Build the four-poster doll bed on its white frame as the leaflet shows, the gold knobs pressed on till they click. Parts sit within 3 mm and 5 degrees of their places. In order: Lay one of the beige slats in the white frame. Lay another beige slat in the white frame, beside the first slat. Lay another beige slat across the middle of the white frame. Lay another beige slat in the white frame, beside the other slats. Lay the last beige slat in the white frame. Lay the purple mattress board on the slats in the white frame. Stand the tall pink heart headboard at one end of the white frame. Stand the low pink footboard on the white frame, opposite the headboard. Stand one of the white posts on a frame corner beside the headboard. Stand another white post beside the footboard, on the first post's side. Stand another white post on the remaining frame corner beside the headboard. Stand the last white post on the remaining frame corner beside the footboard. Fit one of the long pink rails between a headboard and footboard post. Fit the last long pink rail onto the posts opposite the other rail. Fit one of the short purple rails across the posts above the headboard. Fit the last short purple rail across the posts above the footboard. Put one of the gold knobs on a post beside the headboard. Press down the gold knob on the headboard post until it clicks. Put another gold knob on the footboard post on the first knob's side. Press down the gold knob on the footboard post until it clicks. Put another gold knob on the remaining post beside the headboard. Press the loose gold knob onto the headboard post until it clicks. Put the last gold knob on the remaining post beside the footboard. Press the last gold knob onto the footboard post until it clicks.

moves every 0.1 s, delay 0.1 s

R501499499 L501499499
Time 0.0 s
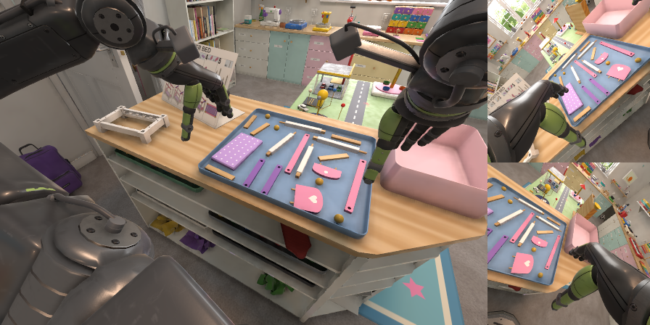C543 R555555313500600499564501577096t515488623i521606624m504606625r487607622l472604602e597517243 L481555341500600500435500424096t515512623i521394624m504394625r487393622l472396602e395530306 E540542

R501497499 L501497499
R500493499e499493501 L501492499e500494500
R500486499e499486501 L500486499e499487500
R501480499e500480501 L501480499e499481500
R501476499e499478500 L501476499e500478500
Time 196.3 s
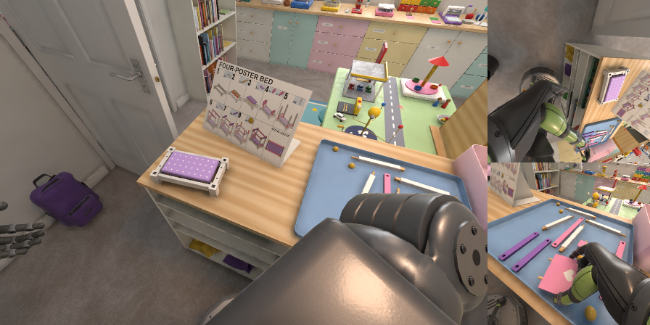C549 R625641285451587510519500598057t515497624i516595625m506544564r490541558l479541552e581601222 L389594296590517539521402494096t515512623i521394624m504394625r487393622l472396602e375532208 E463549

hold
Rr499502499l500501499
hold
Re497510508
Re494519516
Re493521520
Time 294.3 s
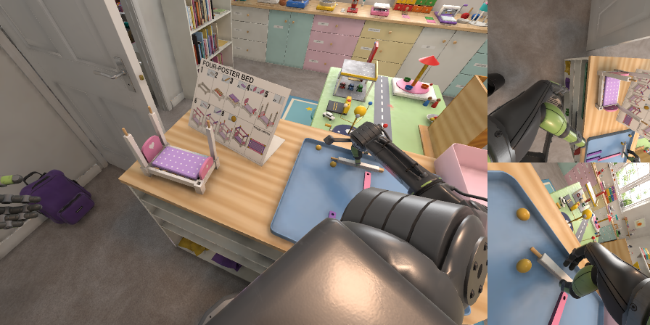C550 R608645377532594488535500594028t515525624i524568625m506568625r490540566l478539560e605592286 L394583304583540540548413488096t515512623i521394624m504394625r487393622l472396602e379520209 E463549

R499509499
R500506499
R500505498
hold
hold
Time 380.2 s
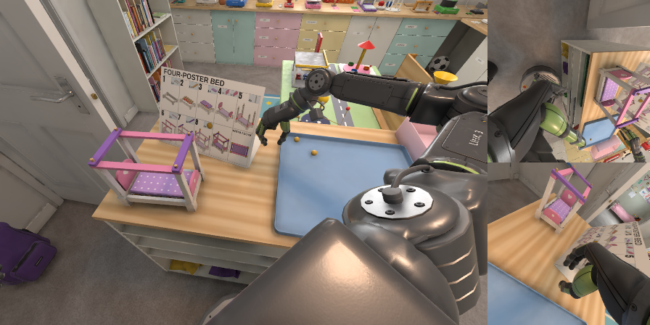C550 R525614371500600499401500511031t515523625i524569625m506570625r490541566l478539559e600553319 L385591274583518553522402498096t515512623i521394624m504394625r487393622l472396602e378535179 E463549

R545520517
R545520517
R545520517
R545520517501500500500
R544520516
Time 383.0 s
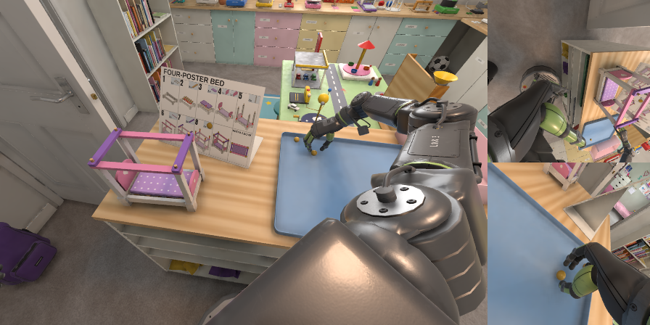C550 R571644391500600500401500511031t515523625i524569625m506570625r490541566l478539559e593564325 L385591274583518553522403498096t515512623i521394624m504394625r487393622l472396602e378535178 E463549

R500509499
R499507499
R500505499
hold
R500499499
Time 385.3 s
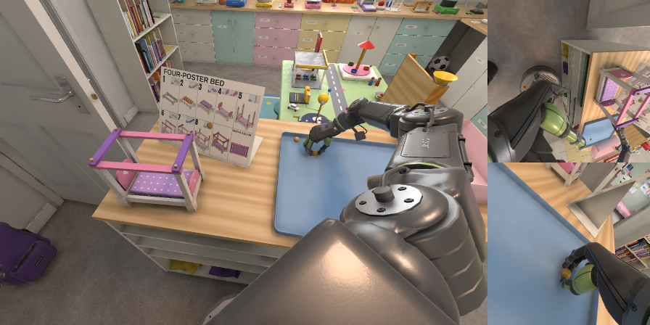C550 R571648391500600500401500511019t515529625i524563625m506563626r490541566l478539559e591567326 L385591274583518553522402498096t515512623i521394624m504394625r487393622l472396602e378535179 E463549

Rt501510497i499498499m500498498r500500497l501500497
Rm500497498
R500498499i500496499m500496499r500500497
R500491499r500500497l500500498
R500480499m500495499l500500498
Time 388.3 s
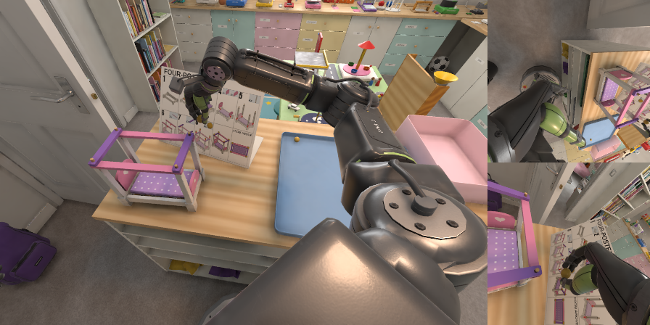C550 R461592374500600499434501575018t514530625i524563625m506563625r490542559l478541554e548563346 L385591274583518553522402498096t515512623i521394624m504394625r487393622l472396602e379535178 E463549

R451486491501510500500e444488502
R451486491501510501500
R451486491501510501500
R451486492500509500500t501507499r500500499
R451486492500507500500t501508498m500496498l500500499
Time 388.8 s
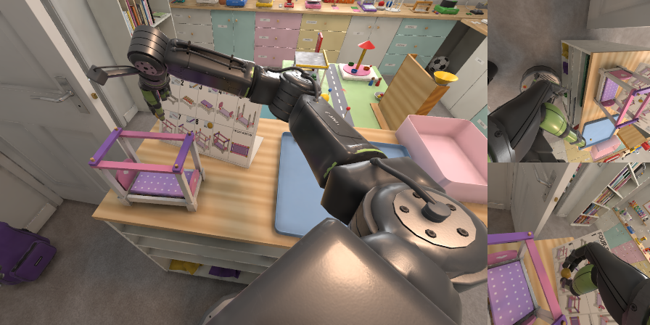C550 R436585370500600500448500585018t515530624i524563625m506563625r490542560l478541554e524558345 L385591274583518553522402498096t515512623i521394624m504394625r487393622l472396602e379535178 E463549

R451489491501505501500i499497499r500501498
R452495491501504501500t501508498l500500498
R460506493501503501500
R470515495
R483519498
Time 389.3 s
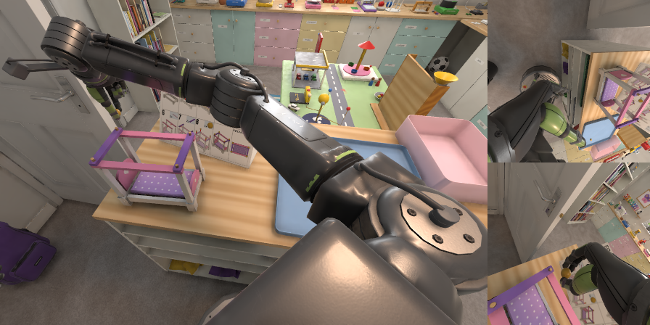C550 R410583366500600500457500590017t515531624i524563625m507563625r490543558l478541552e496552333 L385591274583517553522402498096t515512623i521394624m504394625r487393622l472396602e379535178 E463549

R495518500
R501511501t500507498m499497499
Rt500506499l501500501
Rr500499501
Ri500497500
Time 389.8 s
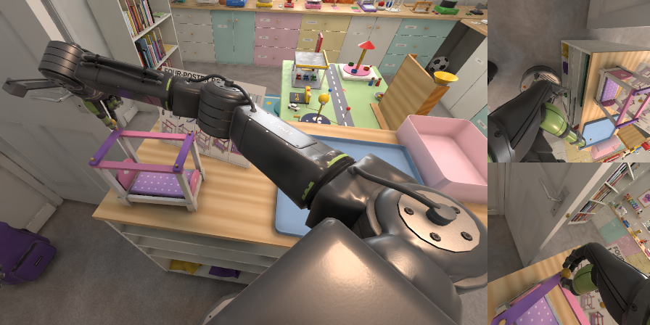C550 R404590365500600500457500590017t515531624i524563625m506563625r490543558l478541552e491555330 L385591274583518553522402498096t515512623i521394624m504394625r487393622l472396602e379535178 E463549

Rr500499501l500500501
R502499499500501500500
R502500500
R503502501500500500500
R503503502500499500500e499499500
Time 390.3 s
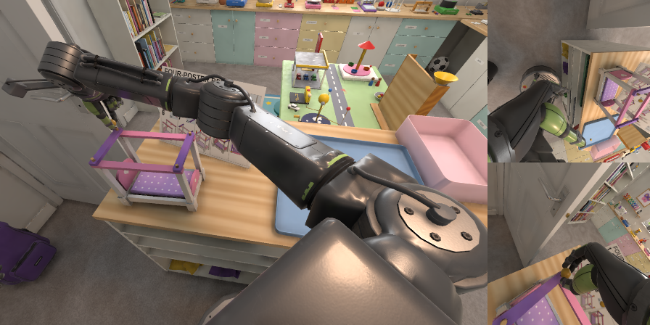C550 R404590365500600500457500590017t515531625i524563626m506562625r490541559l478541554e491555330 L385591274583517553522402498096t515512623i521394624m504394625r487393622l472396602e379535178 E463549

R502502501e501497500
R502500500e499500499
R502501499e498502498
R502501499
R502503500
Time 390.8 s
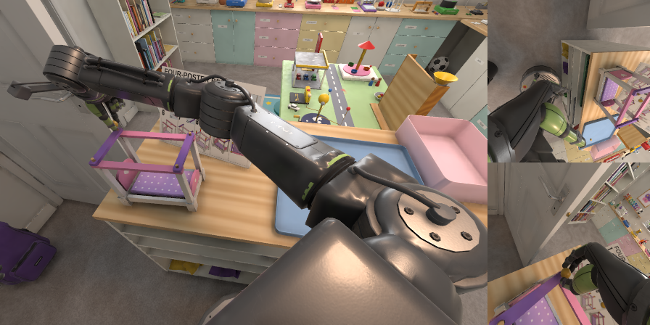C550 R405592366500600500457500590017t515531625i524563626m506562625r490541559l478541554e492556330 L385591274583517553522402498096t515512623i521394624m504394625r487393622l472396602e379535178 E463549

R502503500
R502503500
R502502500
hold
Ri499497499m501498500r500500501
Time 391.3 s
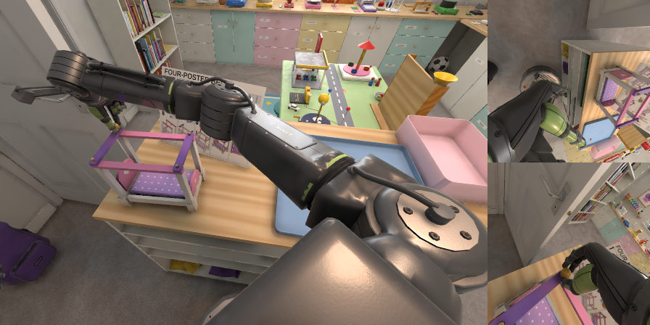C550 R405594366500600500457500590017t515531625i524563626m506562625r490541559l478541554e492557330 L385591274583518553522402498096t515512623i521394624m504394625r487393622l472396602e379535178 E463549

R502499499
hold
Rt501510497i499495498m500496498
Rt501513497i499493498m499494498r500501498l500500499
Rt501506498i499497499m500497499r500500499
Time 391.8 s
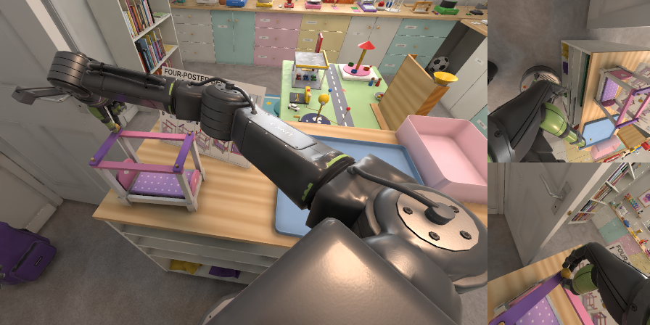C550 R405594366500600500457500590017t515531625i524563625m506563625r490541560l478541554e492557330 L385591274583518553522402498096t515512623i521394624m504394625r487393622l472396602e379535178 E463549

R501499500t500499500i500500501m500500501r500500501l500500501
Rt500497500i500503500m501503500r500499501l500500501
Rt500496500i500504500m500505500r500500501
R502499499t500495500i500505500m500505500
Ri500503500r500500501l500500501
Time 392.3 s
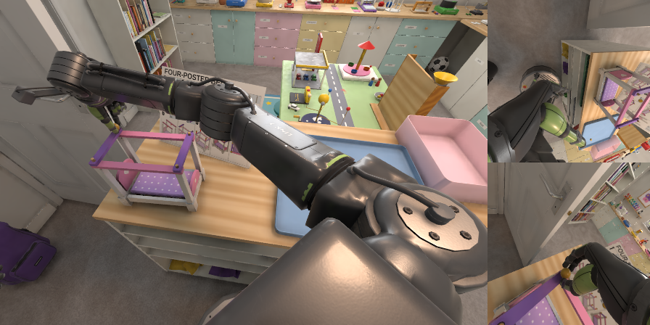C550 R404594366500600500457500590022t515528625i524566625m507565626r490541560l478541554e492557330 L385591274583518553522402498096t515512623i521394624m504394625r487393622l472396602e379535178 E463549

Rt500498500i500501500m500501500r500499503l501499502
Rr500498503l501498503
R502497500t501506499i499497499m500497499r500499505l501499504
R502493500t501511498i499495499m500495498r500500501l500500501
R502490499t501502500i500499500m500499500r500500503l500500502
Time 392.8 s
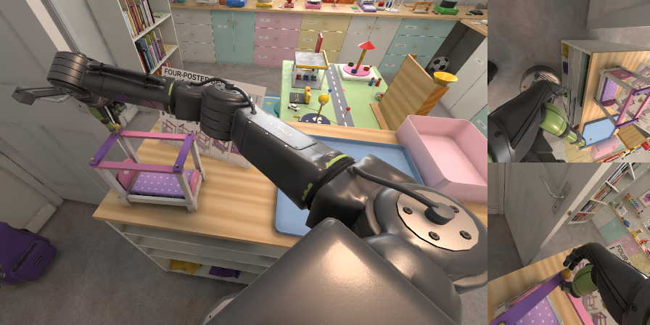C550 R405594366500600500457500590027t515526625i524568625m506568626r490540563l479539557e492557330 L385591274583518553522402498096t515512623i521394624m504394625r487393622l472396602e379535178 E463549

R502490498t500504499i500498500m500498499r499500500
R502491498t500500501i500497501m500497501r500500502
R502492498t500502500i500496500
R502495499t500502501i500496500m500496501
Rt500499500i500499500m500499500
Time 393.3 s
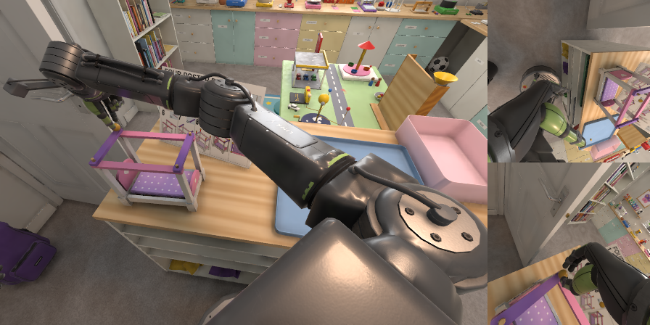C550 R405590365500600500457500590015t515532624i524563626m506562625r490540566l479539559e492555330 L385591274583517553522402498096t515512623i521394624m504394625r487393622l472396602e379535178 E463549

Rt500505499i500497499m500498499r500500499
Rt500504500i500496500m500495500r499500500
Ri500495500
Rt500502500m500496500
Rt499504500i500495500m500495500
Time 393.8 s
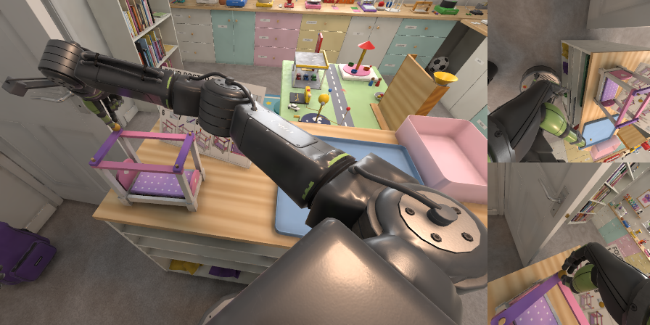C550 R405590365500600500457500590005t516537624i524557625m506557626r490540566l479539559e492554330 L385591274583518553522402498096t515512623i521394624m504394625r487393622l472396602e379535178 E463549

Ri500495500m500495500
Rt500503500i500495500m500495500
Rt500504500i500496500
Rt501504499i499498499m500497499
R502502500t501511496i498495498m499494497r500500497l500501498
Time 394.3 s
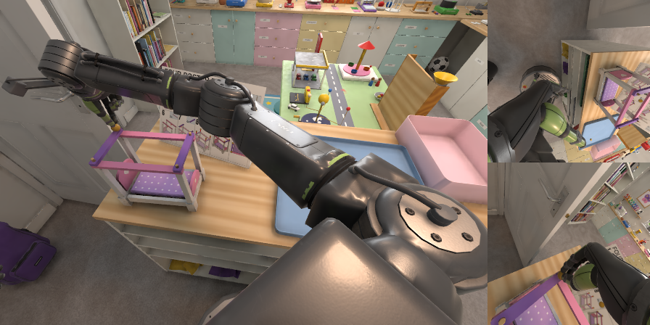C550 R405590365500600500457500590000t515540624i524552626m506551626r490540566l478539559e492554330 L385591274583518553522402498096t515512623i521394624m504394625r487393622l472396602e379535178 E463549

R502505500t502517493i498491496m499491495l501500497
R502507499t501509497i499495498m499496498l501501497
R502508499t500503499i500498499m500499500r500500497l501501498
R502510500t501508497i498496498m500498499l500500498
R502512500t501515494i498493497m500495498r500500497l500500498
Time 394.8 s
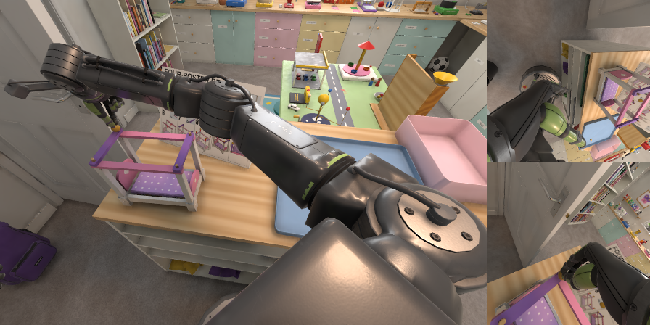C549 R404591366499600501457499590000t515542624i524550625m506548623r490540563l479540556e491555331 L385591274583517553522402498096t515512623i521394624m504394625r487393622l472396602e379535179 E463549

R502512500t502517494r500501497l500500498
Rt501513495i498494498l501501498
R502507500t500507498i499497499m500498500r500501498l500501498
R502502500t500506498m500499500r500501500l500501500
R502497499l500500501
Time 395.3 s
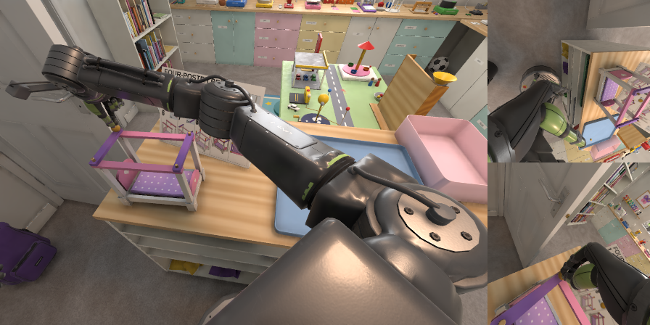C549 R404591366499600501457499590000t516542624i524550625m506548623r490541559l479541553e491556331 L385591274583517553522402498096t515512623i521394624m504394625r487393622l472396602e378535179 E463549

R503492499t500508498
R503492499t500509497i498496499m499497499
Rt500510496i498495498m499496498
Rt501511496i498494498r500501499l501500499
Rt501511496
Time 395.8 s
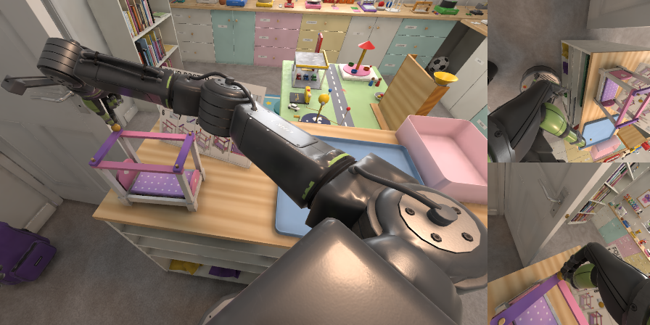C550 R405589365500600500457500590000t515543624i524551626m506549625r490541559l478541554e492554330 L385591274583518553522402498096t515512623i521394624m504394625r487393622l472396602e379535178 E463549

Rt501513495i498493497m500495497l500500499
Rt501513495m500494497r500500499
Rt501510496i498494498m500496498r500501497l500501498
R503499499t500502499i500498499m499500500
Rt500501499i500499499r500500499l501500500
R503499500t500502499m499500500r500499502l501499502
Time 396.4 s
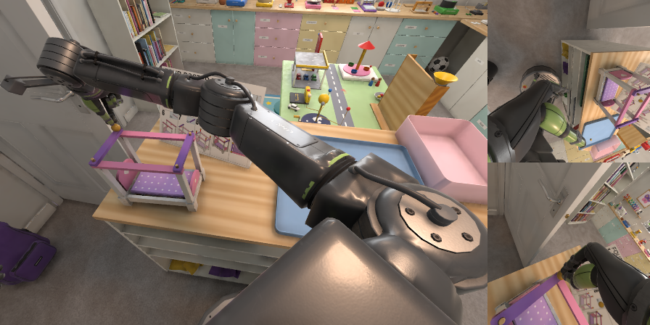C550 R405589365500600500457500590000t516543624i523551626m506549625r490543556l478542551e492554330 L385591274583518553522402498096t515512623i521394624m504394625r487393622l472396602e379535178 E463549

Rr500499503l500499503
Rr500499503l500499502
R502494500t500501499i500499500m500502500
R502485500t500493500i501507501m501510501r500500502l500500502
R506474499t500484501i501515501m500512500r500500502l500500502
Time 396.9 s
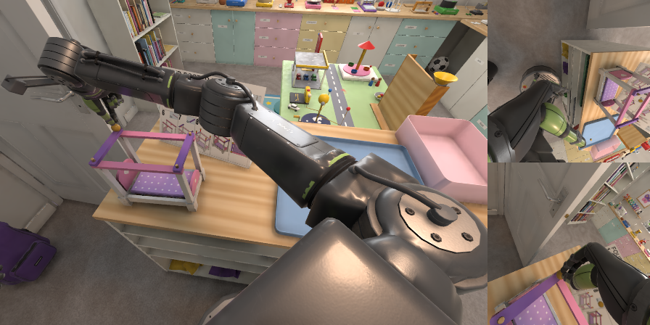C550 R405588365500600500457500590000t516542624i524551625m506550625r490541560l478540554e492554331 L385591274583517553522402498096t515512623i521394624m504394625r487393622l472396602e379535178 E463549

R512465498t500482501i500518501m500517501l501498503
R524466498500499500500i499513499m500513500r500500502l501498503e517486512
R539476497500498500500i499506499r500500502l501499503e532493522
R550490497500498500500e544504526
R553504497499497500500r500500502
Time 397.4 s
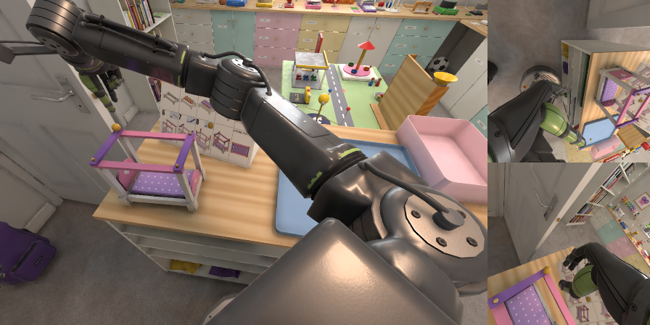C549 R418573365500600501455499589031t516524624i524569625m506570625r490541563l479538558e506549340 L385591274583517553522402498096t515512623i521394624m504394625r487393622l472396602e379535178 E463549

R554513497499496499500
R553516496499496499500l500500501
R552517495499496499500r500499501
R552518495499495499500
R553517496499494500500r500499501
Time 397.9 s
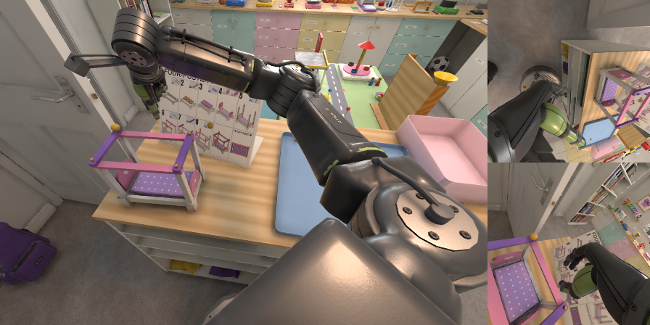C550 R445580362500600501449499586032t516523624i524570625m506570625r490541565l479539560e534559347 L385591274583517553522402498096t515512623i521394624m504394625r487393622l472396602e379535178 E463549

R554517496499494500500e559508499
R553517497499494499500e558507494
R553517496499494499500e557506489
R552516496499494500500e559502484
R552517496499495500500e560498479
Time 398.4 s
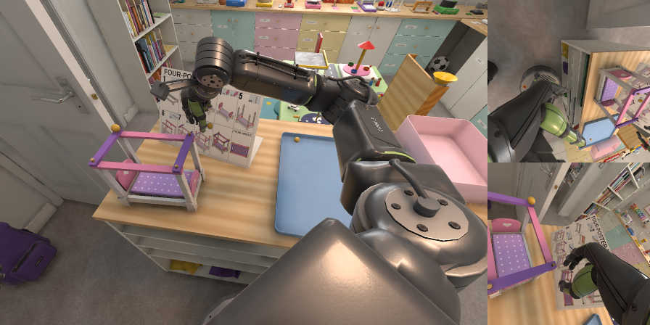C550 R471589361500600501440499580032t516523624i524570625m506570625r490540566l479539560e560562344 L385591274583517553522402498096t515512623i521394624m504394625r487393622l472396602e378535178 E463549

R552516496499495500500
R552516495499494499500
R552515493500494499500
R551515491500494500500
R551515488500494500500
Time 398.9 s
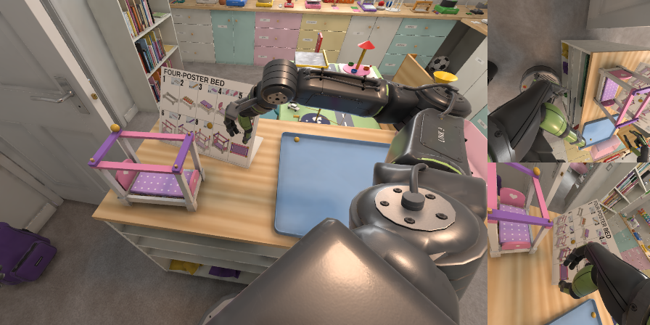C550 R499598358500600501432500573032t516523624i524570625m506570625r490540566l479539560e591557328 L385591274583518553522402498096t515512623i521394624m504394625r487393622l472396602e378535178 E463549

R550514486499495500500
R549513483499495500500
R549513480500494500500e525467448
R549513478500494500500e519469448
R548512478499495500500e512471451
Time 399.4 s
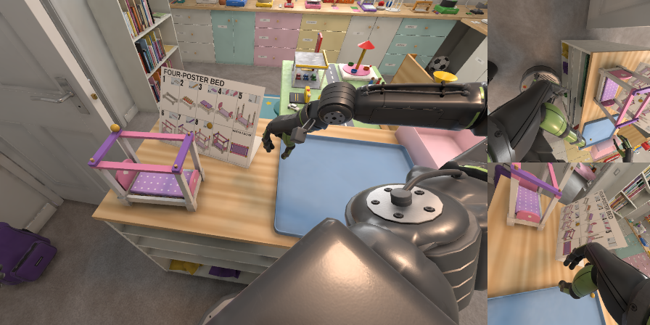C550 R526606350500600501424500566032t516523624i524570625m506570625r490540566l479539560e611539301 L385591274583518553522402498096t515512623i521394624m504394625r487393622l472396602e378535179 E463549

R547512477499495500500e507474454
R547513477500494500500e506483454
R547512477500494500500e506497454
R547513477499494500500e507512453
R547513477499493500500e507521450
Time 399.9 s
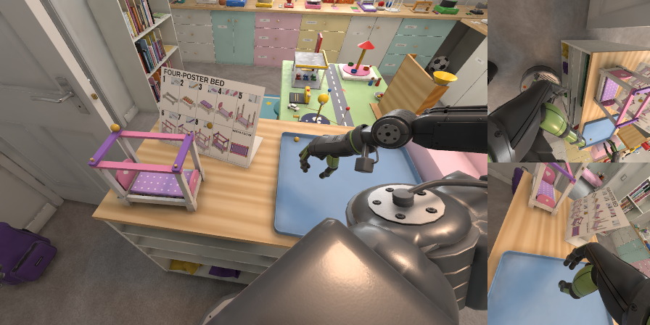C549 R552613338500600501419500558032t516523624i524570625m506570625r490540566l479539560e615529275 L385591274583518553522402498096t515512623i521394624m504394625r487393622l472396602e378535179 E463549

R546513477500493500500
R546513477500494499500
R546513476499494499500
R546512477499493500500e496512473
R546512478499493500500e496495487
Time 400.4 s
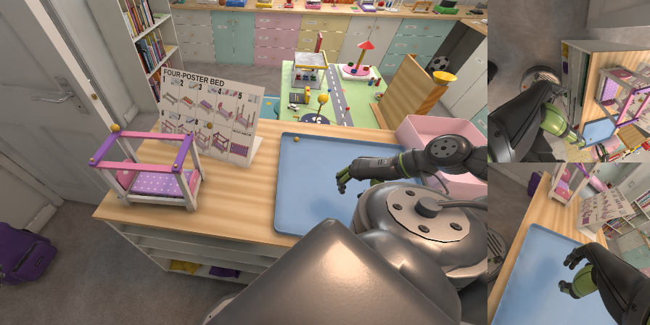C549 R577620325500600501413499549032t516523624i524570625m506570625r490540566l479539560e616541250 L385591274583518553522403498096t515512623i521394624m504394625r487393622l472396602e378535179 E463549

R547513478499494499500e497482499
R547513478500495499500e498484503
R547512478500496499500e499492502
R547513478500496499500e500502499
R546513478e502511500
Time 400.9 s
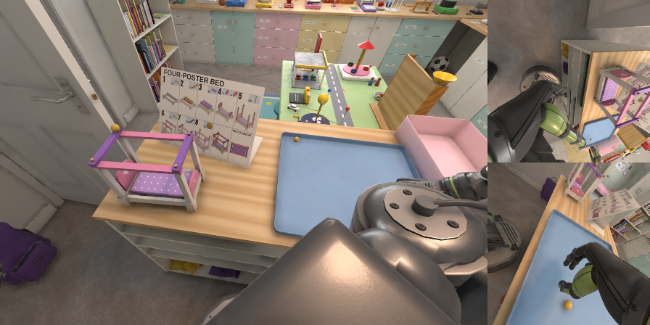C549 R603628313500600500408499540032t516523624i524570625m506570625r490540566l479539560e614537247 L385591274583518553522403498096t515512623i521394624m504394625r487393622l472396602e378535179 E463549

R546514478499498500500
R543515479499498500500
R537516482
R528517487500499499500
R517517492
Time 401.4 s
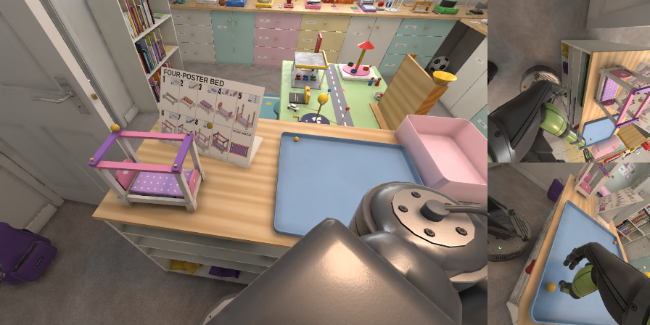C549 R627636301499600501407499537032t516523624i524570625m506570625r490540566l479539560e615546247 L385591274583518553522403498096t515512623i521394624m504394625r487393622l472396602e377535179 E463549

R507512497
R502505500499500499500
hold
R499499500
hold
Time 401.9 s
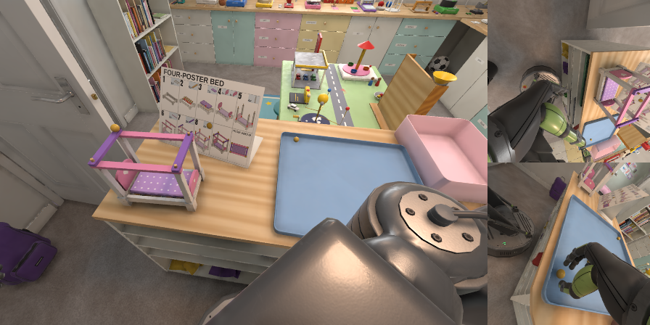C549 R632641299500600500407500536032t516523624i524570625m506570625r490540566l479539560e616552248 L385591274583518553522403498096t515512623i521394624m504394625r487393622l472396602e378535179 E463549

hold
R499499501
R498499501
R497499501
Re500497501
hold
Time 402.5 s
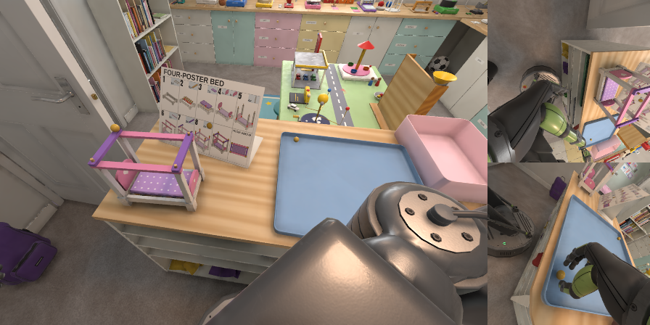C549 R631641299500600500407500536032t516523624i524570625m506570625r490540566l479539560e616551248 L385591274583518553522403498096t515512623i521394624m504394625r487393622l472396602e378535179 E463549

hold
R499506501
R499513501
R499513501
R499510501
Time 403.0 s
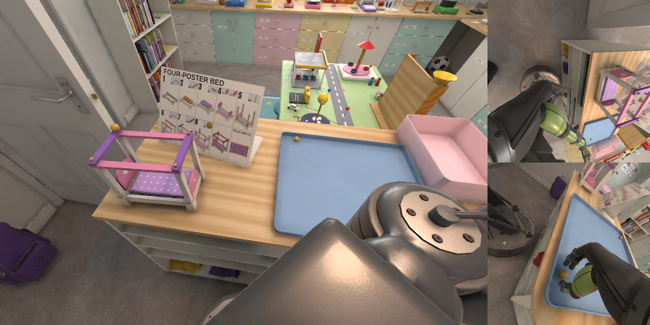C549 R631645299500600500407500536032t516523624i524570625m506570625r490540566l479539560e616553249 L385590274583518553522403498096t515512623i521394624m504394625r487393622l472396602e378535179 E463549

R499508500
R499506500
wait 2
Rt499500500
hold
Rt499505500i500496500m500495500
hold
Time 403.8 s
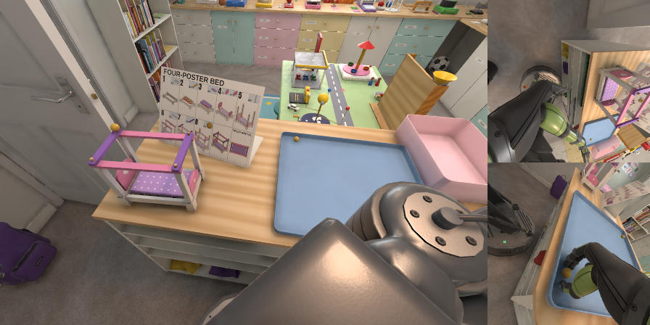C549 R631648299500600500407500536031t515523624i524570625m506570625r490540566l479539560e616556249 L385590274583518553522403498096t515512623i521394624m504394625r487393622l472396602e378535179 E463549

Rt500505500i500496500
Rt500505500i500496500m500495500
Rt500505500i500496500m500495500
Rt500505500i500496500
Rt500506500i500495500m500495500
